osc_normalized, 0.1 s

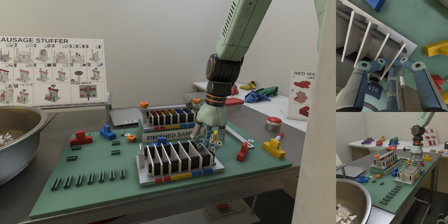R 330 -33 927, 3 9 -100, -12 -99 -9, 11, tips 0 -16 146, 11 7 145, -10 7 145. Base. Camera -62 267 1225, 86 -36 -35, -38 -92 2

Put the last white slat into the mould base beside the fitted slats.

[0.006, 0.001, 0.003, 0.000, 0.000, 0.000, 0.41, 0.000, 0.000, 0.000, 0.011, 0.003, 0.001, 0.000, 0.000, 0.000, 0.000, 0.000, 0.000]
